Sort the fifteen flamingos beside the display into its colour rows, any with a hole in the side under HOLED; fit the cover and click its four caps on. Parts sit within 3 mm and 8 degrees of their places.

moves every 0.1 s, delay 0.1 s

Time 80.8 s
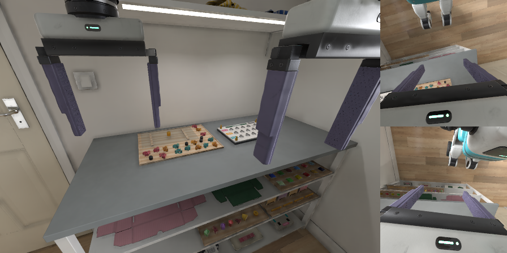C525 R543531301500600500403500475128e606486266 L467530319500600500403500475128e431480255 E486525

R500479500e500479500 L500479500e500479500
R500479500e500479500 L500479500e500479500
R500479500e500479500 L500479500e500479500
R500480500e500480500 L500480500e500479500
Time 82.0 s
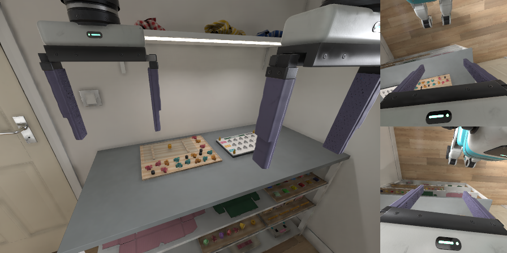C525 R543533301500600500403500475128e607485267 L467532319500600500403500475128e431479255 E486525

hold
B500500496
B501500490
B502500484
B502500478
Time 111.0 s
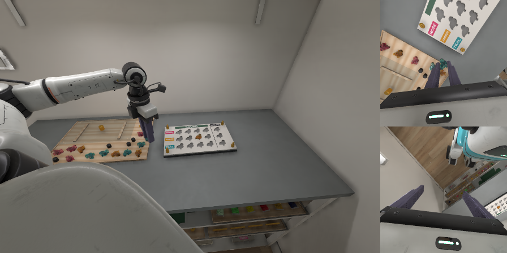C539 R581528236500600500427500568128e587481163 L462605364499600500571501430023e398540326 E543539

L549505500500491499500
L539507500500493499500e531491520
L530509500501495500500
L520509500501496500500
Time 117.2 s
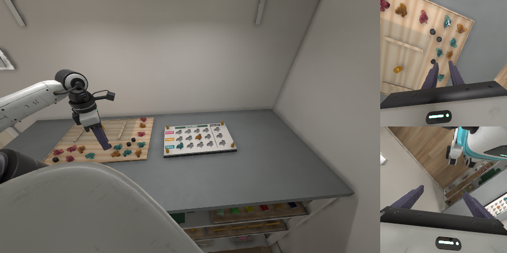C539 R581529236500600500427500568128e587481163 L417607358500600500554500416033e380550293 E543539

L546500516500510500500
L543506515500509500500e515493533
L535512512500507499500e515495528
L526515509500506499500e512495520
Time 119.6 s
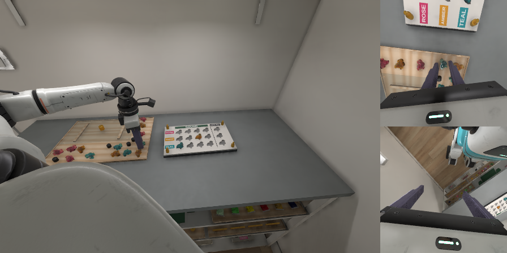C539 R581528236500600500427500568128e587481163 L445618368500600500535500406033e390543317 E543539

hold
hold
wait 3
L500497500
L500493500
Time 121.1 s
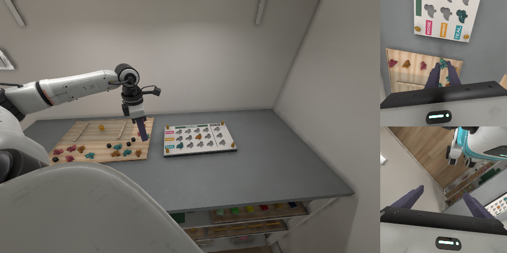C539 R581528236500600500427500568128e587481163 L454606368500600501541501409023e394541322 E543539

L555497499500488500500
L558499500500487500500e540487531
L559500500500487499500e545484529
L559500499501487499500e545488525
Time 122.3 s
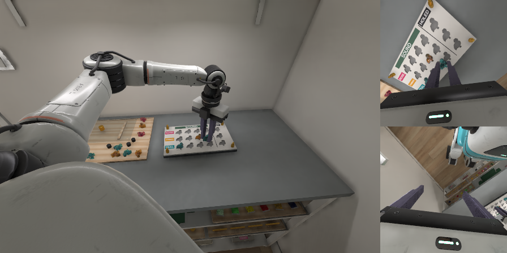C539 R581529236500600500427500568128e587481163 L520608367499600500580501440023e448532349 E543539

L507506500
L503503500500499500500
L501501501
hold
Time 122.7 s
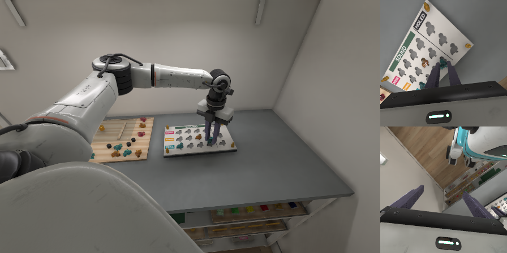C539 R581529236500600500427500568128e587481163 L524611367500600500581500442023e452533349 E543539

hold
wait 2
L499504500
L499507500501500499500
L499508500
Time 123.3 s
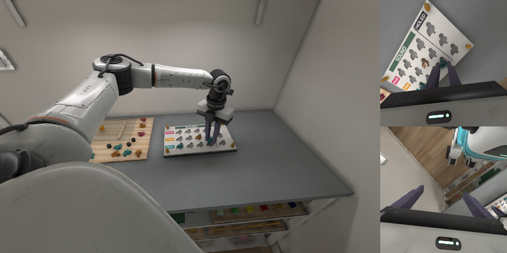C539 R581529236500600500427500568128e587481163 L524612368500600500581500442023e452533349 E543539

L499507500
L500507500
L500506500
L500504500
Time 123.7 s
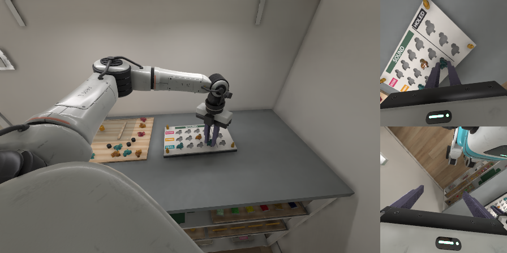C539 R581529236500600500427500568128e587481163 L523615368500600501581500442023e451535349 E543539

L500503500
hold
hold
L500501500500500500510
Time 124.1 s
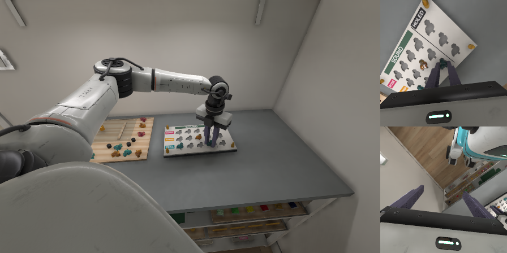C539 R581529236500600500427500568128e587482163 L523616368500600501581500442023e451535349 E543539

L500501500500500500506
hold
L500500500
L500499500
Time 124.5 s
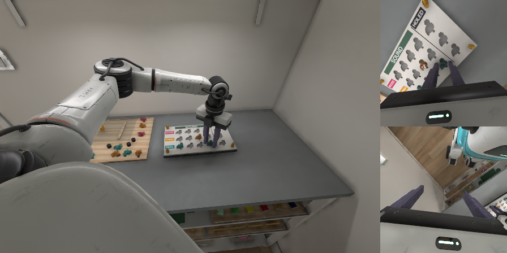C539 R581529236500600500427500568128e587481163 L523616367500600501581500442031e451535349 E543539

L500494500
L499488500500501500500
L495484499
L488483499500503500504
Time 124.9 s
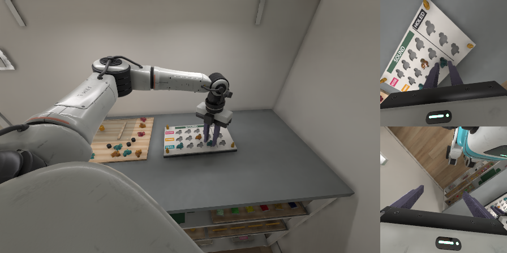C539 R581529236500600500427500568128e587481163 L523613367500600501581500441029e451534349 E543539

L478484498500505500500
L468486496500507500500
L456490495500510500500
L447494494499512501500
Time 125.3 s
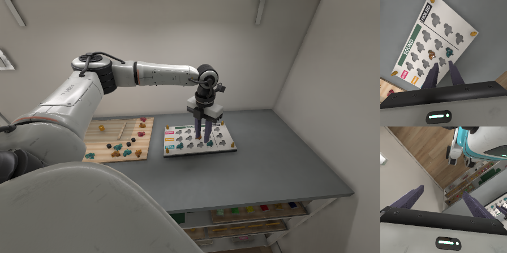C539 R581529236500600500427500568128e587481163 L512606366501600501575500434033e441532348 E543539

L441497493499514501500
L438499493499514500500
L436500492499514501500
L437500492500515501500
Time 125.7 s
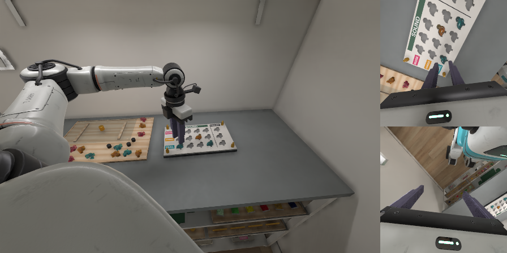C539 R581529236500600500427500568128e587482163 L485605363501600501560500420033e417535340 E543539

L437500492500515501500
L437500493499514501500
L436500493499514501500e463519455
L436500493500514500500
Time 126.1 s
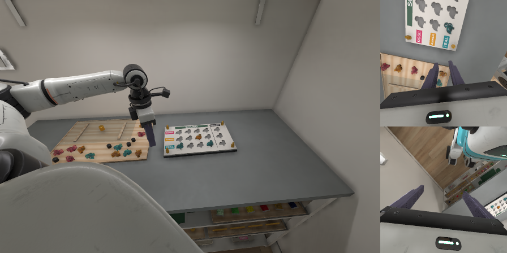C539 R581529236500600500427500568128e587482163 L458605360501600501541500409033e395540323 E543539

L437501492500515500500
L436501492499515501500
L437500493499514501500
L438501493500514501500
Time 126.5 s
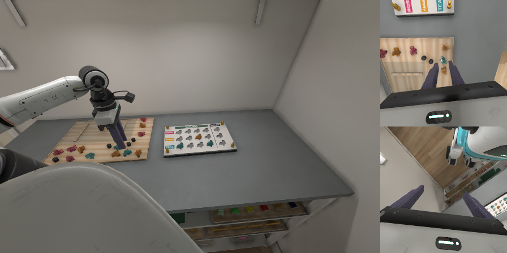C539 R581529236500600500427500568128e587481163 L430605356502600500520500402033e382548301 E543539

L442504493500513501500e490496465
L448507494500512501500e493495471
L459511496500510501500e496501478
L469515497500508501500
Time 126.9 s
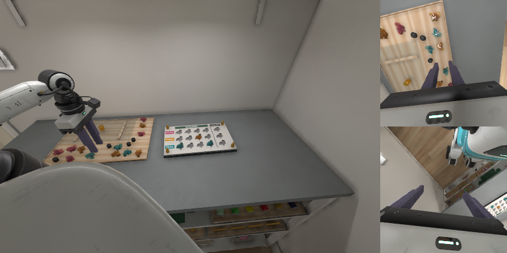C539 R581529236500600500427500568128e587481163 L406607354501600500502500400033e378548285 E543539

L479515498500505501500
L487513498500503501500
L493509499
L496505500
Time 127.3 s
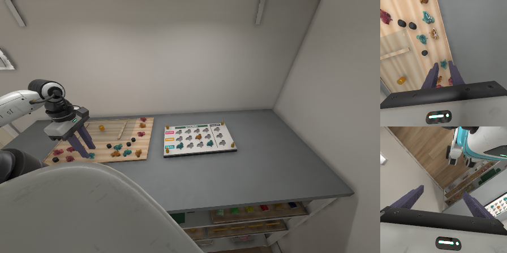C539 R581529236500600500427500568128e587481163 L398613353501600500495500400033e377549280 E543539

hold
L500501500
hold
hold
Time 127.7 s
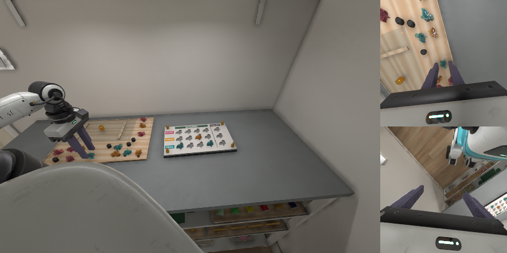C539 R581529236500600500427500568128e587481163 L397614353500600500495500400033e377549280 E543539

hold
L501502500500501500500
L502505500
L502507500500501501500
L501508500
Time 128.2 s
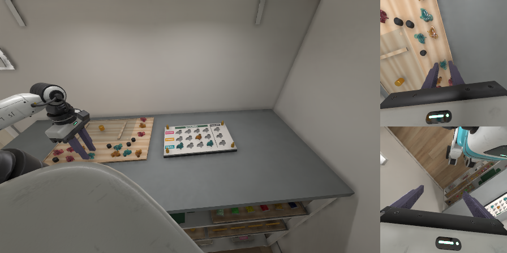C539 R581529236500600500427500568128e587481163 L397616353500600500494500400033e377549280 E543539

L500506500
L499503500
hold
hold
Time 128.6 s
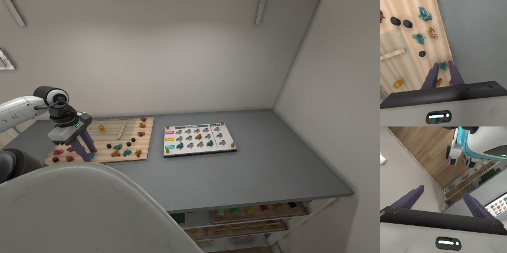C539 R581529236500600500427500568128e587481163 L397618353500600500493500400033e377549280 E543539

L500500500500500500467
hold
hold
hold
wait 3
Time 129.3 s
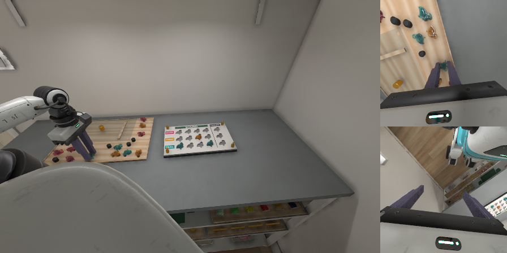C539 R581529236500600500427500568128e587481163 L397618353500600500493500400023e377549280 E543539

hold
L500497500
L500494500
L500488500e500502499
L501484500
L505483501500502500500
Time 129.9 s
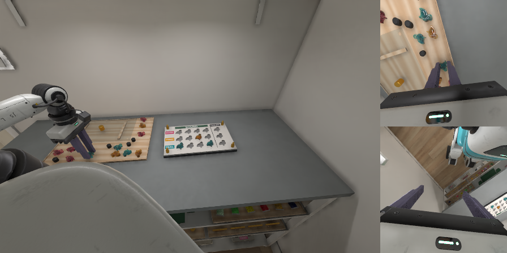C539 R581529236500600500427500568128e587481163 L397615353500600500493500400023e377549280 E543539

L512483502500505500500
L522485502500510500500
L532488504500514500500e503499518
L544491505499519500500e504498525
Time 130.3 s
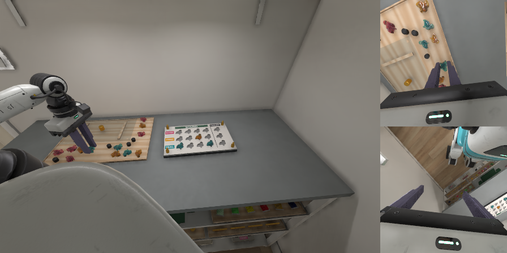C539 R581529236500600500427500568128e587481163 L403608353500600501485501401023e377547283 E543539

L554494507499523499500e507496533
L559497507500525499500e510494537
L562499507500526499500e515494543
L563500507500527500500
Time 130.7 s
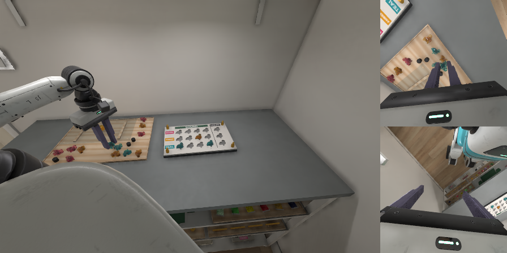C539 R581529236500600500427500568128e587481163 L425605356500600500454500411023e380546296 E543539

L564500508500527499500
L563500507500527499500
L563500507500527499500
L563500508500527499500
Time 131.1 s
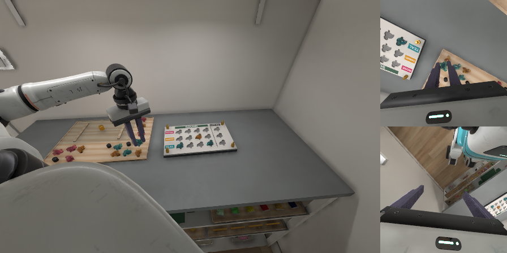C539 R581528236500600500427500568128e587481163 L453604359499600500422499437023e391541317 E543539

L563500508500527499500
L563500508500527499500e549489537
L563500507501527499500e551488533
L563499508501527499500
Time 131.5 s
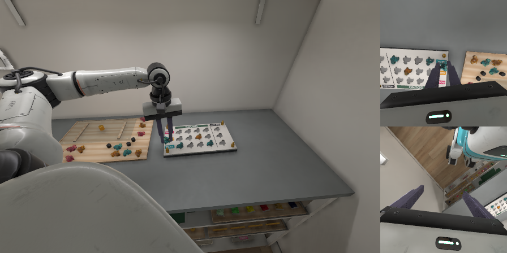C539 R581528236500600500427500568128e587481163 L480605362499600499403499474023e410537336 E543539

L563500507500527499500
L564500508500527499500
L563500508501526499500
L558502506501524499500
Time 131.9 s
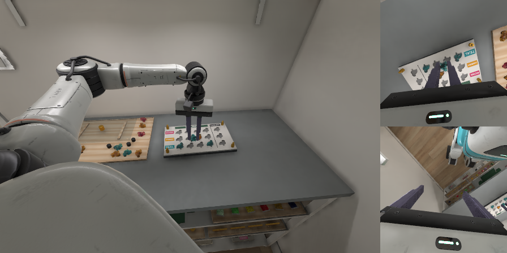C539 R581529236500600500427500568128e587481163 L508605366500600499401500515023e436534347 E543539

L551504506501522499500
L541508506501518499500
L531510505501513499500
L520509503501509499500
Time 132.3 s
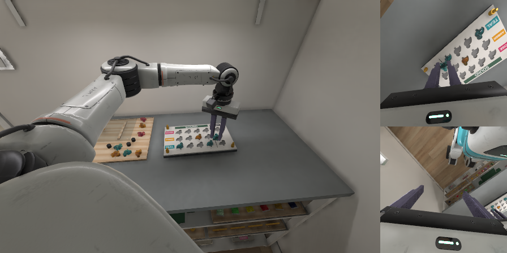C539 R581529236500600500427500568128e587481163 L531607368500600499412500547023e458535349 E543539

L512508502500506500500
L507506501500503500500
L504503501
L501501500
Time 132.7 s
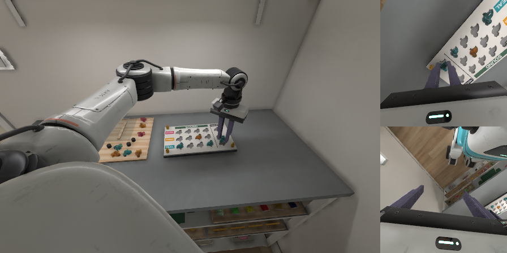C539 R581529236500600500427500568128e587481163 L537610369500600500417500555023e465537349 E543539

hold
hold
hold
hold
L500504501
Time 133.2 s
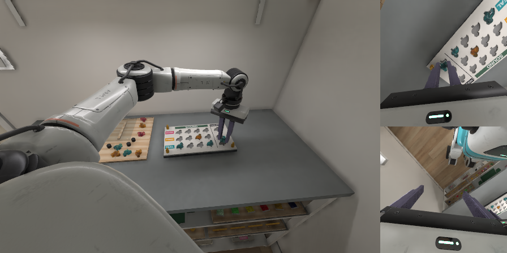C539 R581529236500600500427500568128e587481163 L538611369500600500417500555023e465537349 E543539

L500508501
L500509500
L500507500
L500506500
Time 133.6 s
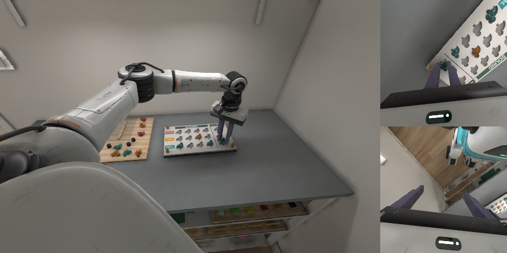C539 R581529236500600500427500568128e587481163 L538614369500600500417500555023e466538348 E543539

L500505500
L500504500
L500503500
L500502500
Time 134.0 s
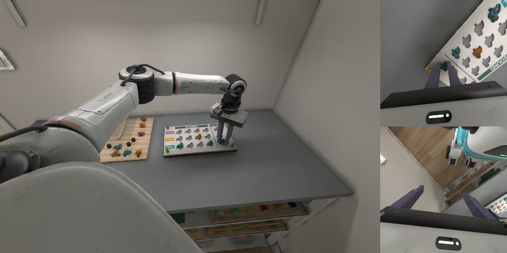C539 R581529236500600500427500568128e587481163 L538616369500600500417500555023e466539348 E543539

hold
hold
L500501500500501500510
L500501500500501500506e500497500
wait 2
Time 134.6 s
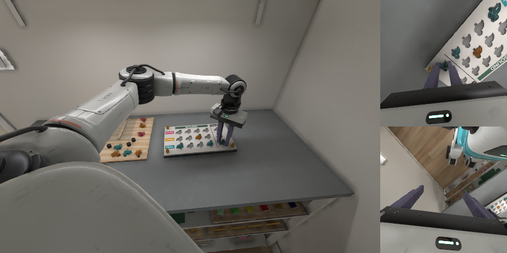C539 R581529236500600500427500568128e587482163 L538616369500600500417500556033e466539349 E543539

L500497500
L500491500
L497486500500499500500
L492483500
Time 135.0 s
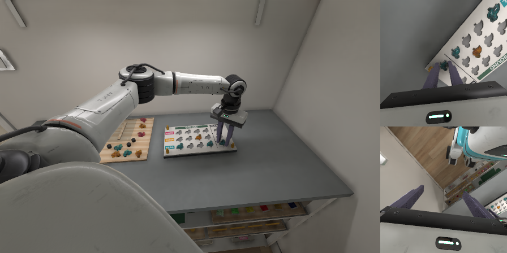C539 R581529236500600500427500568128e587482163 L538615369500600500417500556029e466539348 E543539

L483483499500497500500
L473485498500495500503
L461488499500494500500
L450492499499493500500
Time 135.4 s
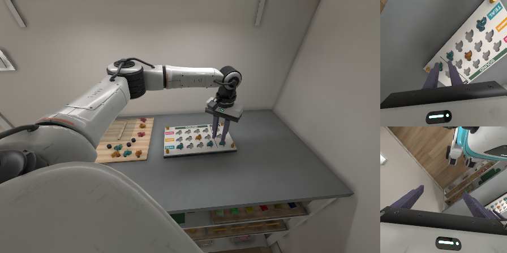C539 R581529236500600500427500568128e587482163 L530608369500600501415500552029e458536349 E543539

L442496498499492500500
L438498497500491501500
L437500497500490501500
L436500497499490501500
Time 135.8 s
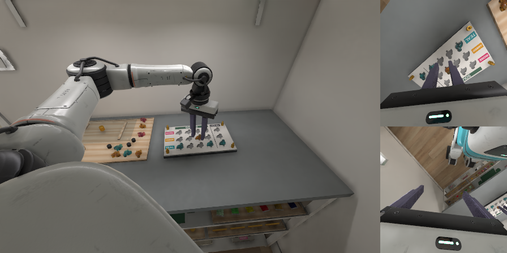C539 R581529236500600500427500568128e587482163 L506606368501600501409500541032e434535347 E543539

L436500498499490501500
L436500498499491500500
L436500497499491500500
L436500497500490501500
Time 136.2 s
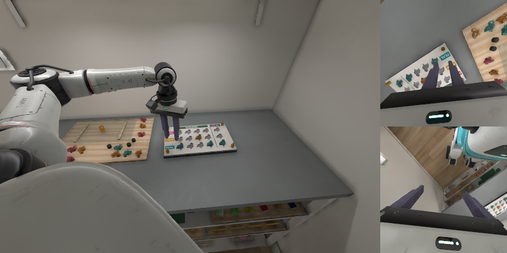C539 R581529236500600500427500568128e587482163 L478606367501600501404501528032e409538336 E543539

L436501497500490501500e461510461
L436501497499490501500e466513460
L436500498499490501500e471511460
L436499498500491501500e476509461
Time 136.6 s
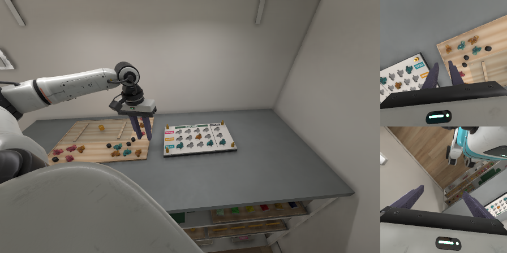C539 R581528236500600500427500568128e587481164 L450604366501600500401501513032e391541318 E543539

L436500498500491501500e480509462
L436501498500490501500
L436500498500490501500
L436500497500490501500
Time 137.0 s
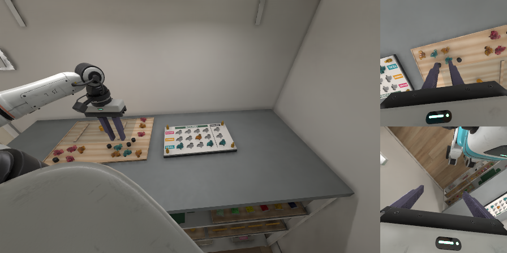C539 R581529236500600500427500568128e587482163 L422605365500600500400500498032e382545301 E543539

L439502497500491501500e493505476
L444505498500492500500
L453510499500493500500
L463514499500494501500
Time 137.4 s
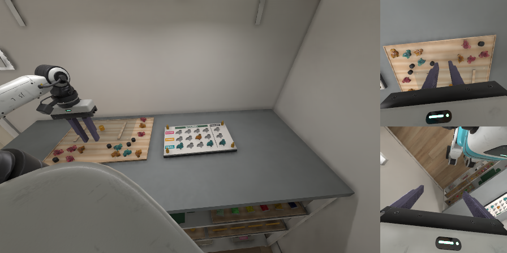C539 R581529236500600500427500568128e587482163 L395606363501600500401501484032e379547290 E543539

L474515499500496502500
L484514500500498501500
L490511500e500504497
L495507500501499500500e500505499
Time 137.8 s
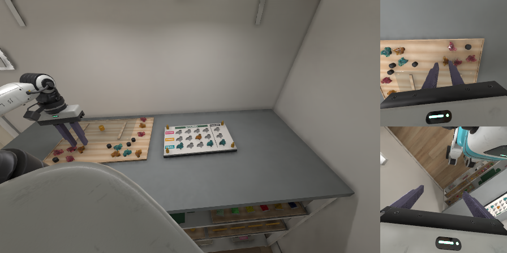C539 R581529236500600500427500568128e587482163 L383612363500600500402500478032e378547288 E543539

L498503500
hold
hold
hold
hold
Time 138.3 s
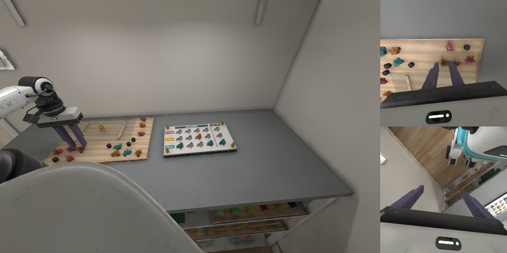C539 R581528236500600500427500568128e587481163 L381614363500600501403500477032e378548287 E543539

hold
L501503499499500501500
L501507499
L501508500
L500508500
L500506500
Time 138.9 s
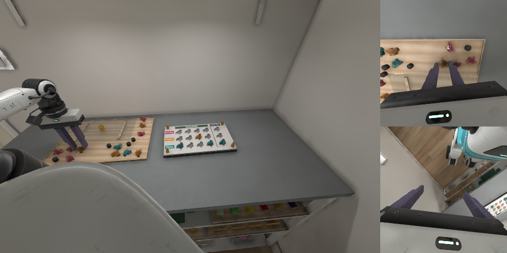C539 R581528236500600500427500568128e587481163 L382616363499600500403499477032e378548288 E543539

L500503500
hold
hold
L500500500500500500468
hold
